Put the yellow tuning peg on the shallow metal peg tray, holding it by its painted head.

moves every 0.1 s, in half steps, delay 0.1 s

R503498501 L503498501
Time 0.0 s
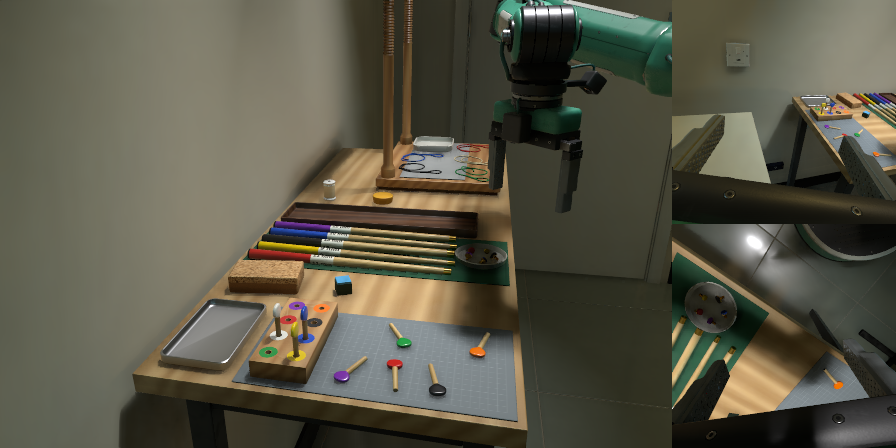C522 R567568440501600500550500413110e588511530 L556545304417514554555506583110e686566246

Re494520500
Re485554501
Re484570501
Re484564497
R503500503
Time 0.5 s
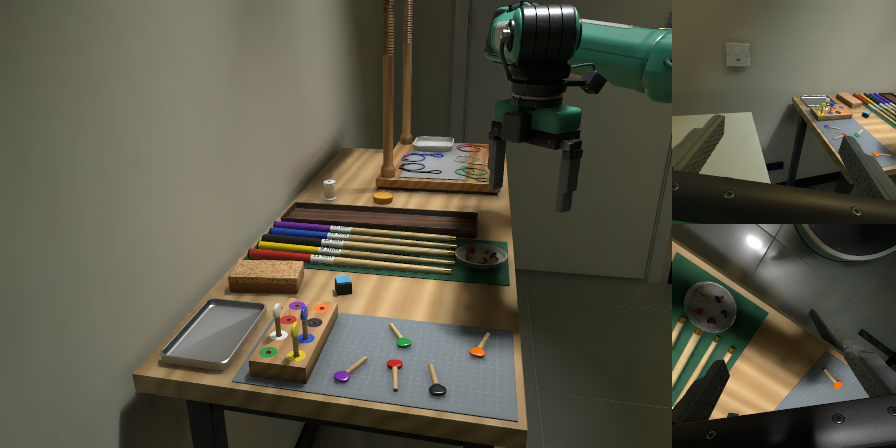C522 R567568440501600500550500413110e585523530 L556545304417515554555506583110e685566246

Re496518499
hold
hold
R498500505503498501495e500482500 Le498500501
R492500503504494501500e497464497
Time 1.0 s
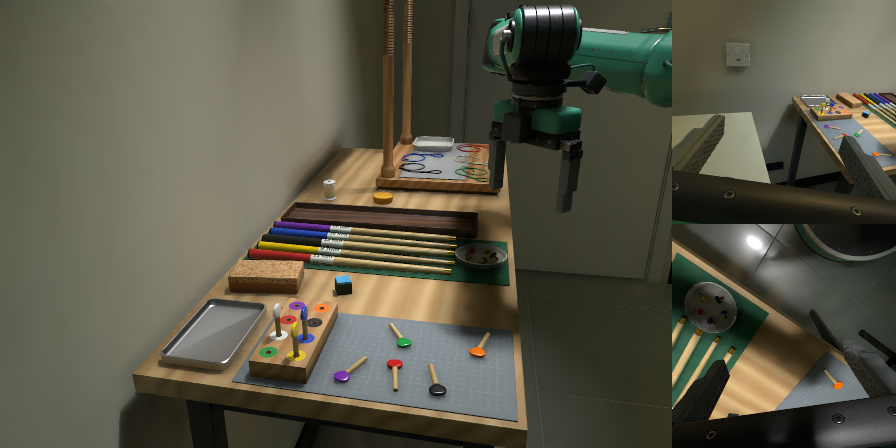C522 R567568440500600501551501414109e585524530 L556545304417514554555506583110e686565246

R492500494504490501491e489450487 L502498499
R485502486507482502500e483412474
R472502480511472502496e475370453
R464502476516466503500e466370438
R464502476516466503495e463394430
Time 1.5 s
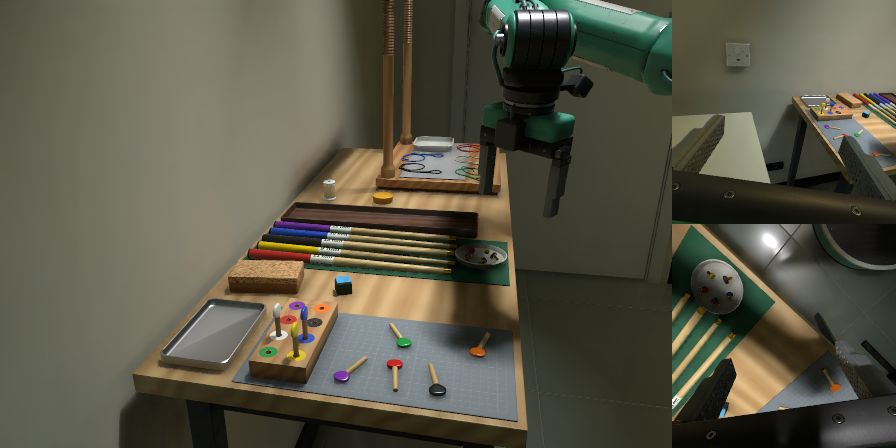C522 R561569436498600510566508425096e580500521 L556545304417514554555506583110e685565246

R464504476516466503500
R462502477514466504495
R462502475513466502500
R462500475515466501495
R464502476516464503500
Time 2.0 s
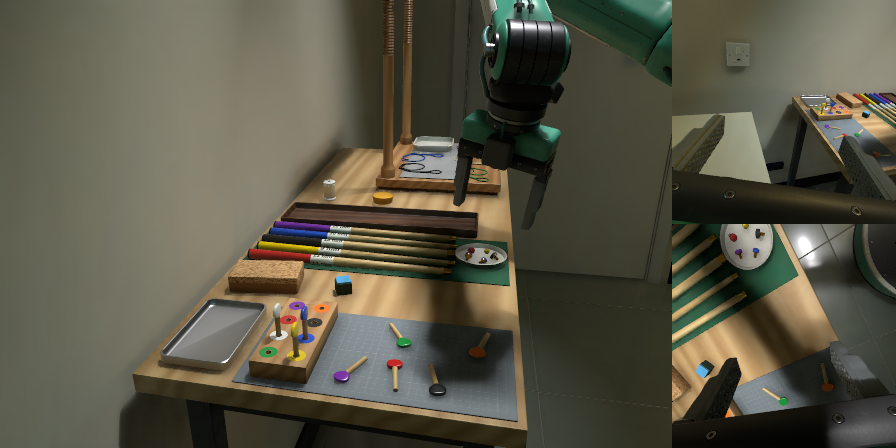C522 R551571430492597522585518451081e571483503 L556545304417514554555506583110e686565246

R464502475516464503496
R464502475516466503500
R461500473516466503495
R462500475514466504500
R462500475514466504495
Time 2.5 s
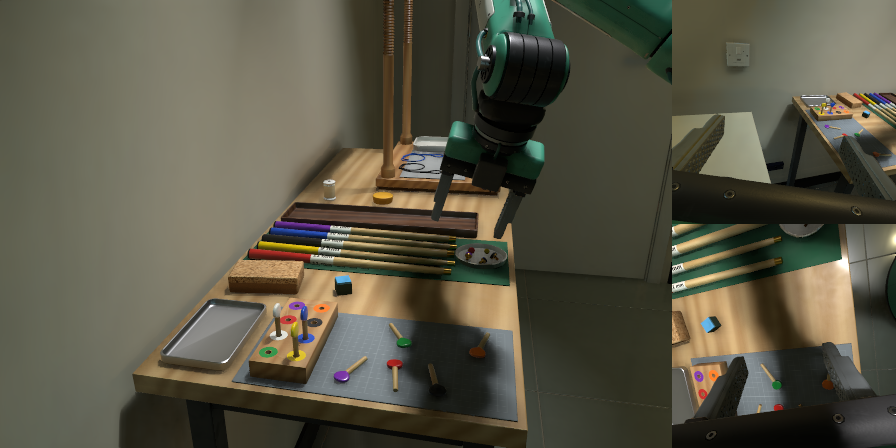C522 R540572423482593532595525483072e564476487 L556545304417514554555506583110e686565246

R464500475516466503500e475502453
R463500473516466503495e472518461
R461502473516466503500e472518463
R460500476516464503496e479506459
R461500473516464503500e480506460
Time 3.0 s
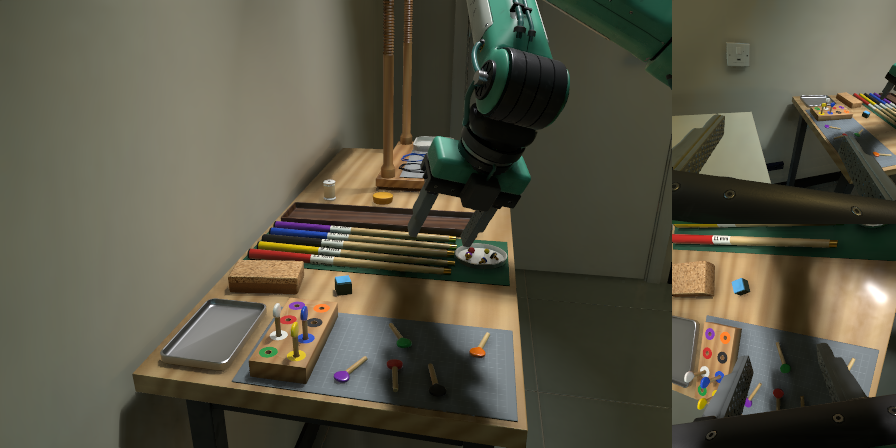C522 R530572416469588537595526517058e558477476 L556545304417514554555506583110e686565246

R463500473516466503495e476518468
R461502473516466503500e477522470
R461502473516466503495
R461502473516466503500
R461502473516464503495e486510473
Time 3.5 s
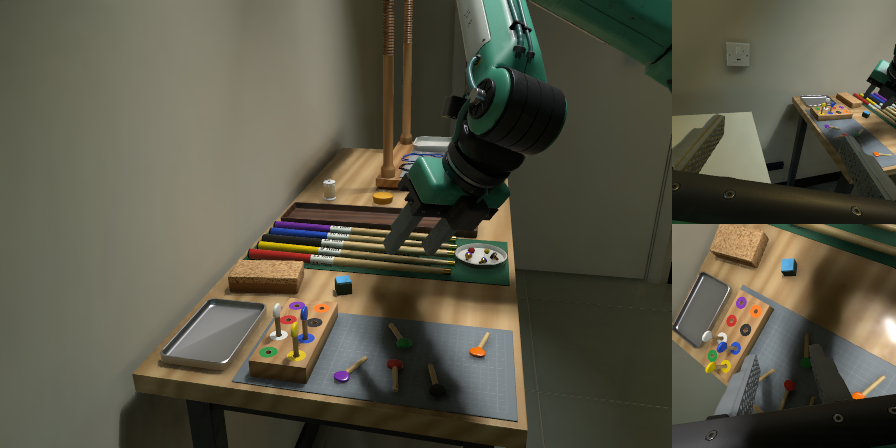C522 R519573409456582537584523549048e554480468 L556545304417514554555506583110e686565246

R460504476516464503500e486516477
R460504476514466504496e487512475
R461504473514466504500e488514477
R461504473516466503495e483526487
R460506476516466503500e483530489
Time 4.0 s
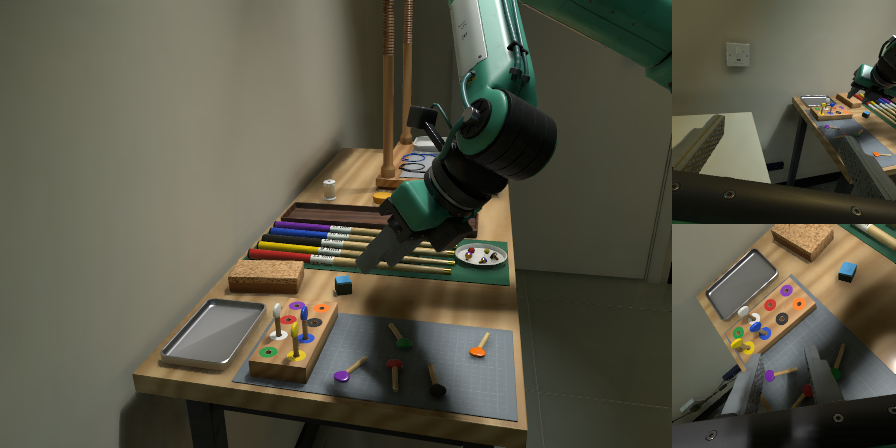C522 R509575401443576532564516575034e551484463 L556545304417514554555506583110e686565246

R459508478516466503495e489516487
R459510478516464503500e492510482
R459512480516464503500
R463514485513468502500
R468514492511472502500
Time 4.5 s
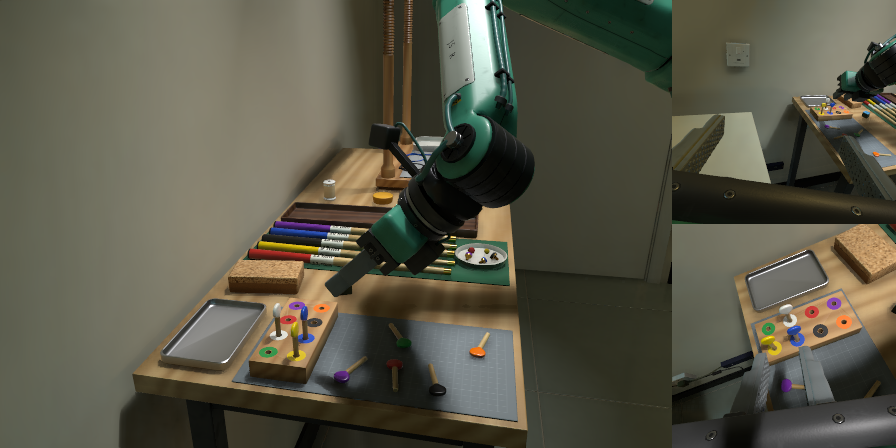C522 R498578396433571523538505592029e549487460 L556545304417514554555506583110e686565246

R475512496510478503500
R483510500507484502500
R492506501504490501500
hold
R501498502
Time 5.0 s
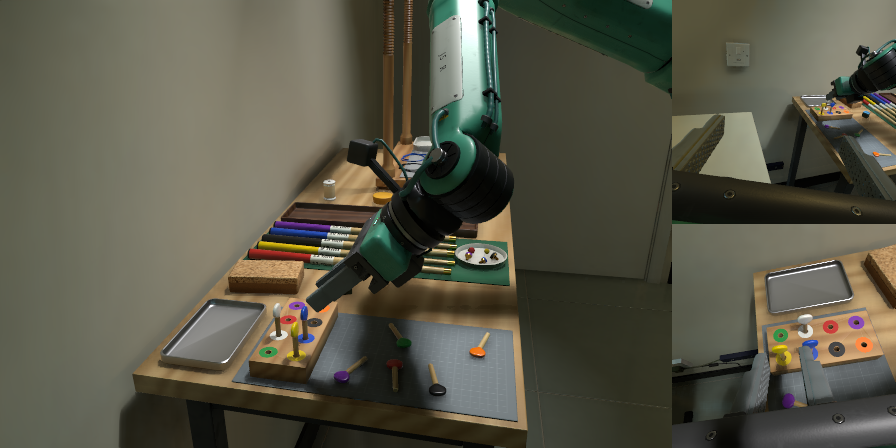C522 R494581396430569518525500597029e548488460 L556545304417514554555506583110e686565246

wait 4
R503496501
hold
hold
R503500501
R496512499
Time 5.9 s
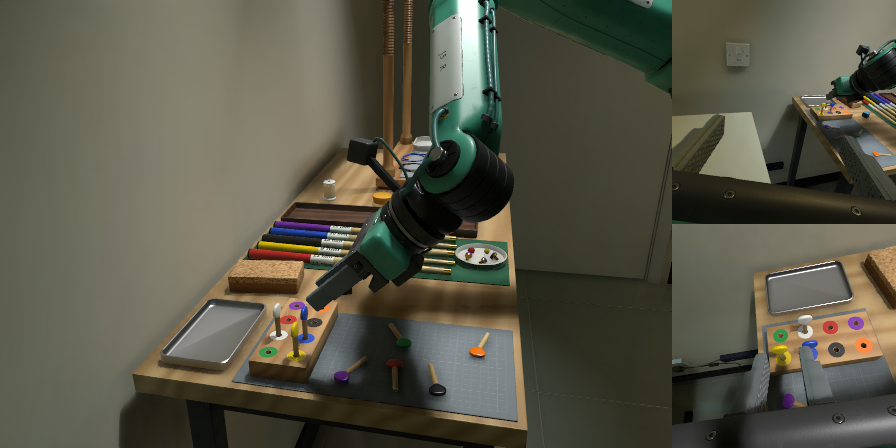C522 R494581396430569518525500597029e548488460 L556545304417514554555506583110e686565246

R487526498
R478536499
R475538500
R473534503
R476526504e490528495
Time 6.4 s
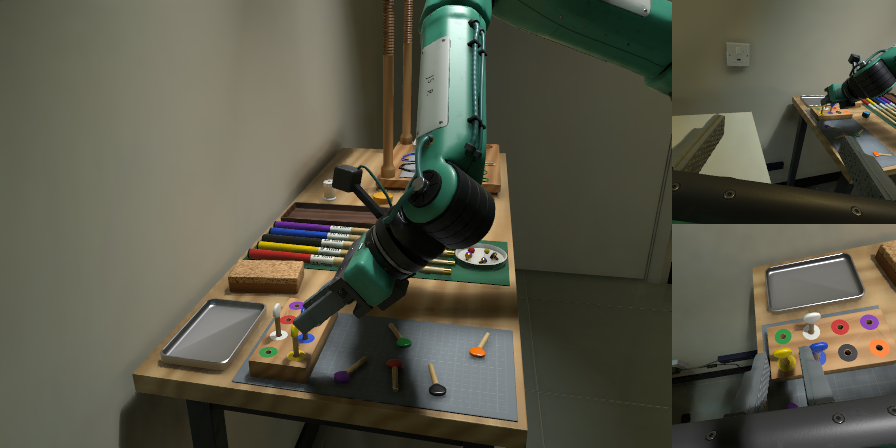C522 R488589395430569519526500597029e546493456 L556545304417514554555506583110e686565246

R482518504
R489512504
R495504504
hold
hold
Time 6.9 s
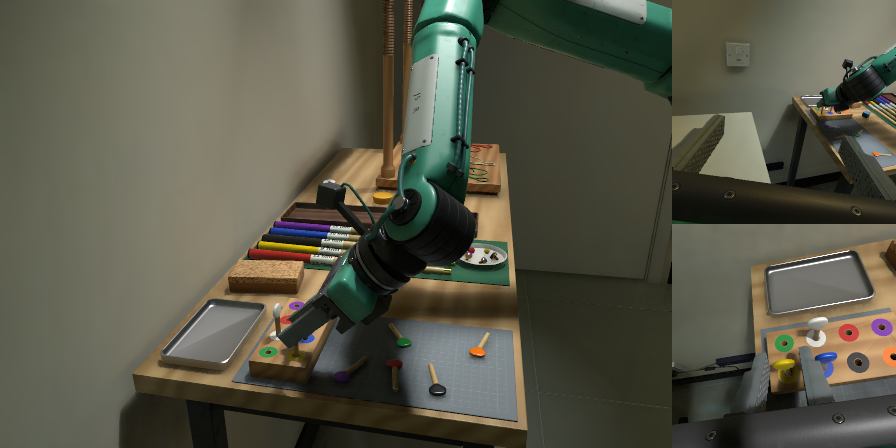C522 R485593396430569518525500597029e545496456 L556545304417514554555506583110e686565246

R503498501500500500486
hold
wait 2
R500498500498500501495
hold
R501498502500500500500
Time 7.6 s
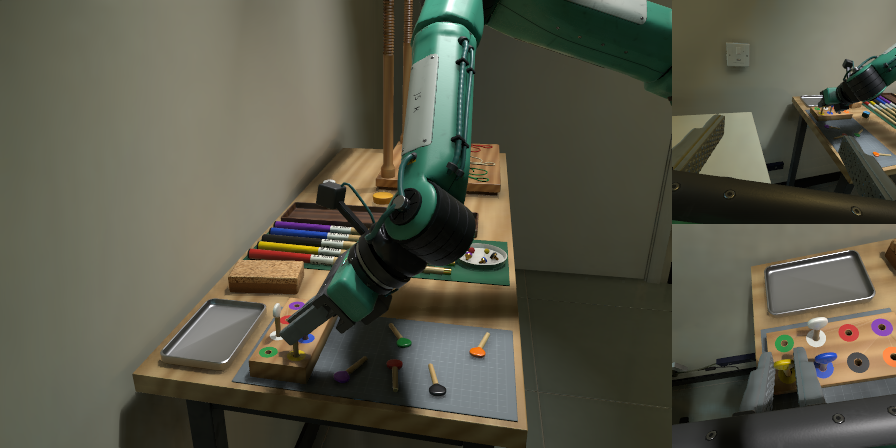C522 R485593396430569518525500597019e545496456 L556545304417514554555506583110e686565246

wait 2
R503492501
R503482501
R503470501
R501460502
R498444507499498498500
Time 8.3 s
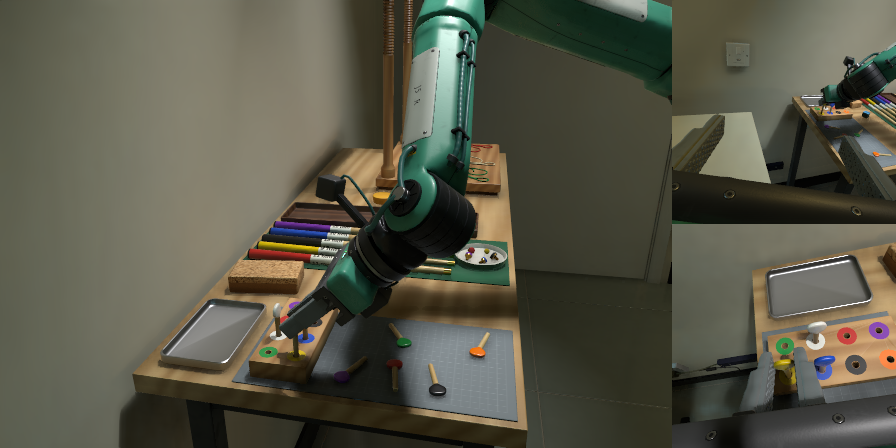C522 R485589396430569518525500597019e546493458 L556545304417514554555506583110e686565246

R493432515498496494500
R479432537499496492500
R463444559499494490500e519490567
R454472575498492488500e515508575
R449498583498490488500e512522570
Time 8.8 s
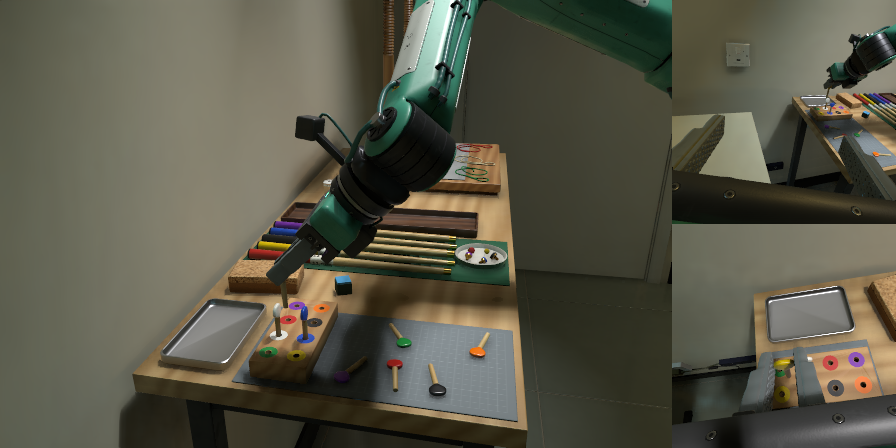C522 R479574405434573515521500598019e551488473 L556545303417514554555506583110e686565246

R450526583497490486500e506532559
R453540578497488484500e501538546
R463550564498486482500e495540529
R472554548498486482500
R485548529497486480500e492524501
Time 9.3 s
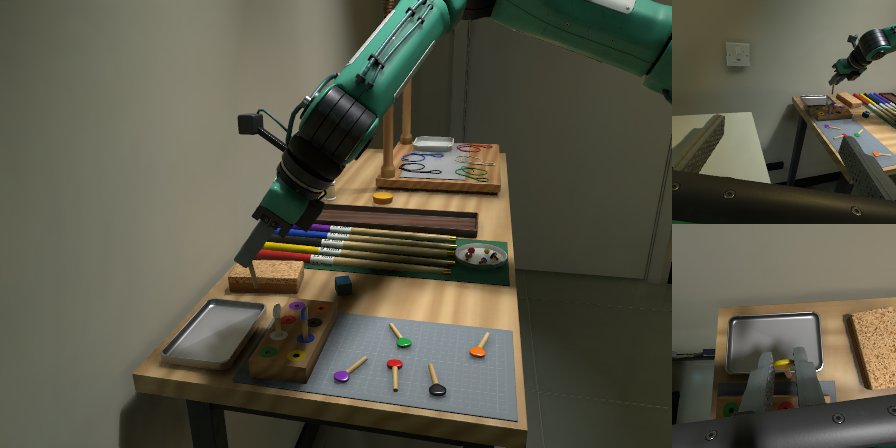C522 R467583424444583507511499599019e552497485 L556545304417514554555506583110e686565246

R493538517497486480500e492510488
R498520507497490486500e494502487
hold
hold
hold
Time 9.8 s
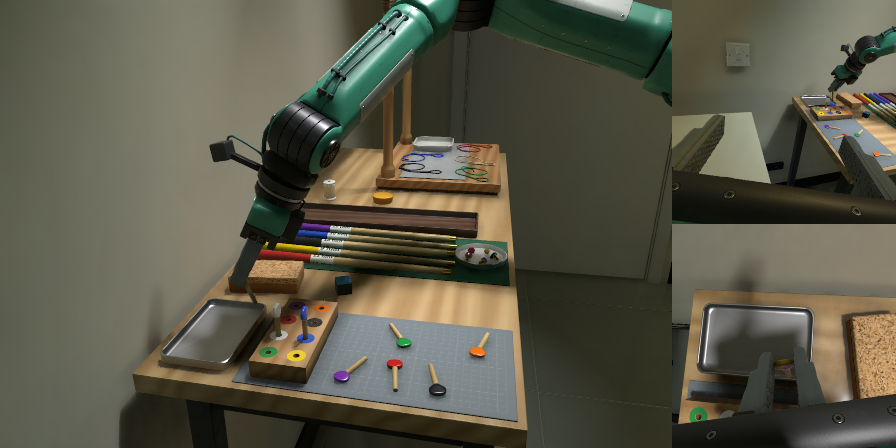C522 R465590427454589501503500600019e551498484 L556545304417514554555506583110e686565246

hold
hold
R504496499
hold
hold
R502498499
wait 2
R501518496501504497500
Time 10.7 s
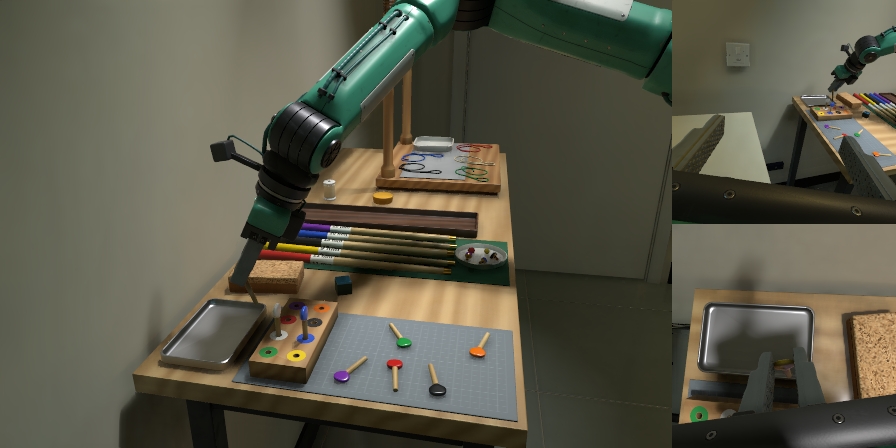C522 R465590427454589501503500600019e551498484 L556545304417514554555506583110e686565246

R495536493501508497500
R486534496499508498500
R477516502
R472508504
R469510502
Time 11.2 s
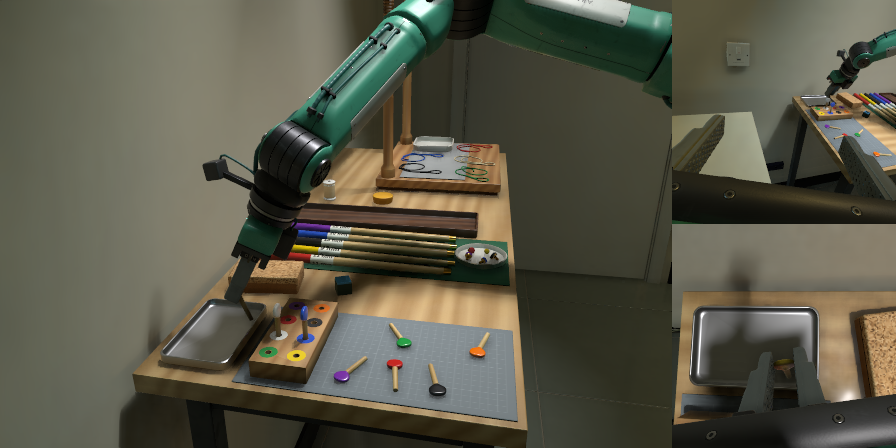C522 R462596426456590503507500600019e548502478 L556545304417514554555506583110e686565246

R467518503e484518465
R469522502e482506449
R477526502e485494439
R483522500e487490437
R490516501e491492448
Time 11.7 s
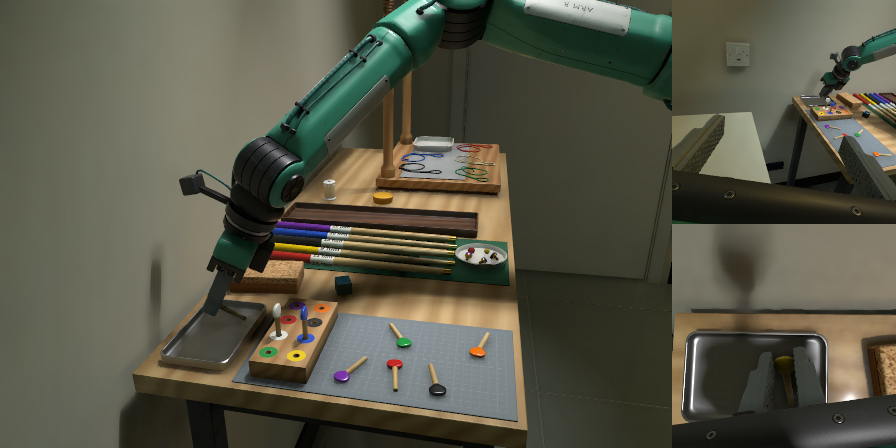C522 R454603427456590503507500600019e544502467 L556545304417514554555506583110e686565246

R496508501e494496464
hold
R502498499
hold
hold
R503498501500500500511
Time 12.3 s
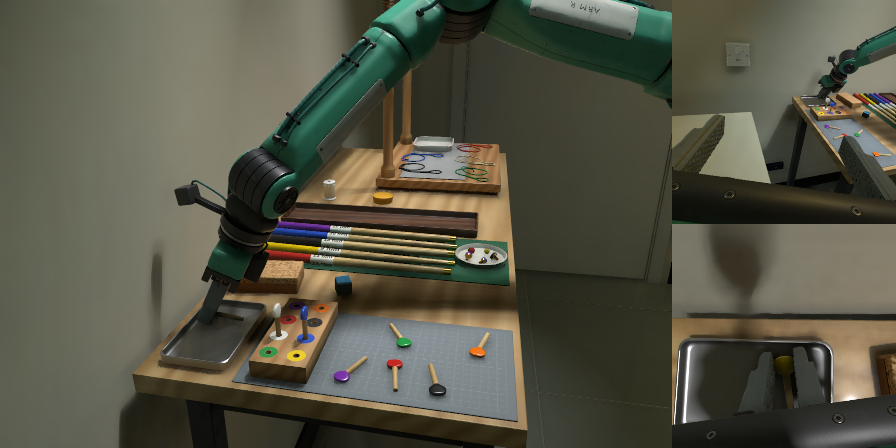C522 R453605427456590503507500600019e544501462 L556545304417514554555506583110e686565246

hold
hold
hold
R504492501
R510482499
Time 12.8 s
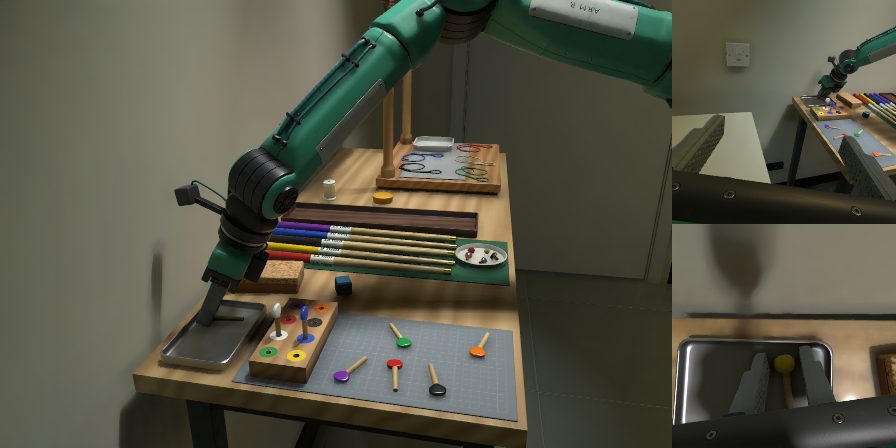C522 R453605427456590503507500600030e544500463 L556545304417514554555506583110e686565246

R521460499
R534438499e519460525
R542418498e526454540
R546410497e531450540
R539418497
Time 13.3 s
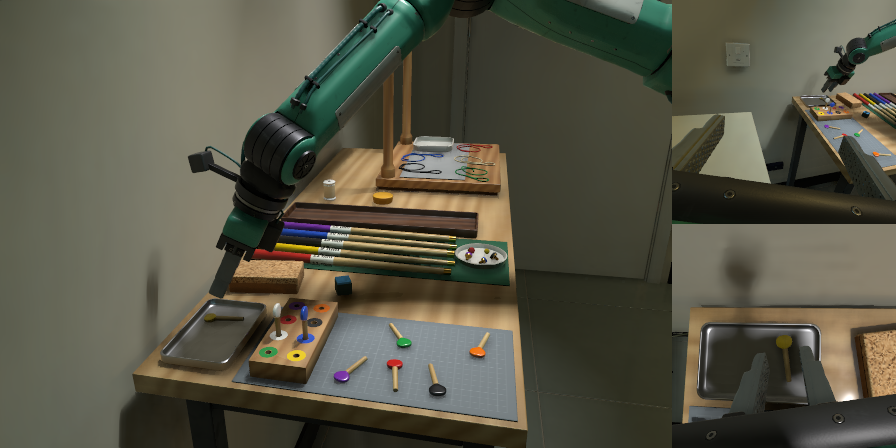C522 R461589426456590503507501600030e550489471 L556545304417514554555506583110e686565246

R531440498
R520464497
hold
hold
hold
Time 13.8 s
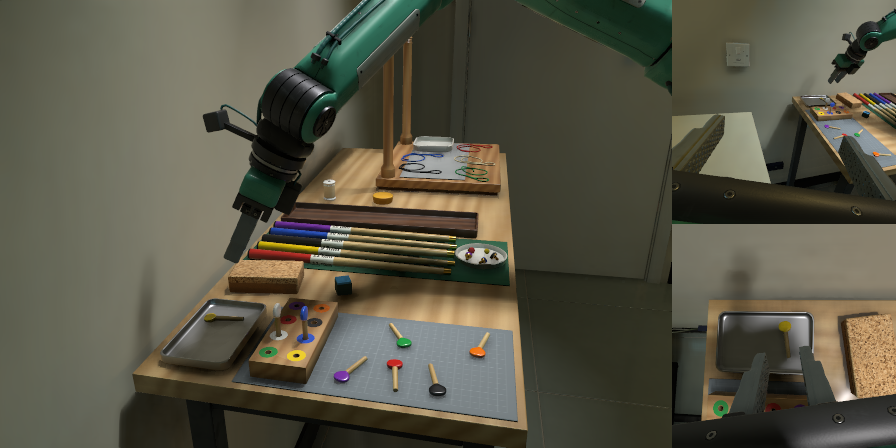C522 R465580426456590503507500600030e554484474 L556545304417514554555506583110e686565246

R503496501
R503496501
hold
hold
hold
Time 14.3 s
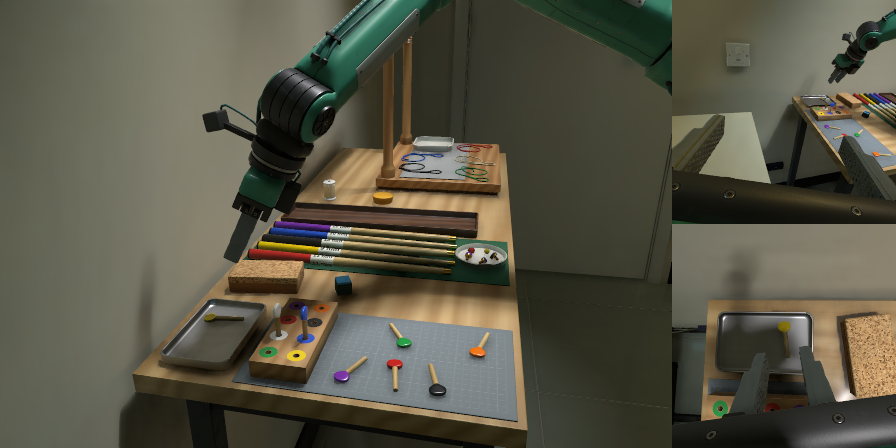C522 R465580426456590503507500600030e554484474 L556545304417514554555506583110e686565246

hold
hold
hold
hold
hold
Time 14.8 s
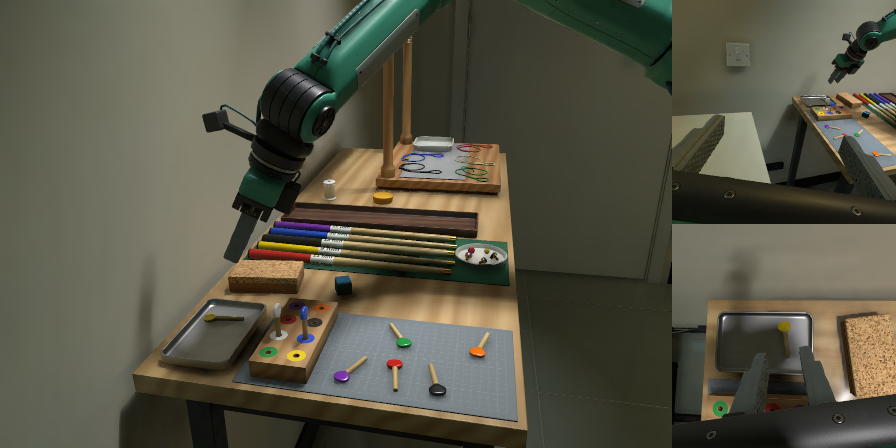C522 R465580426456590503507500600030e554484474 L556545304417514554555506583110e686565246

done
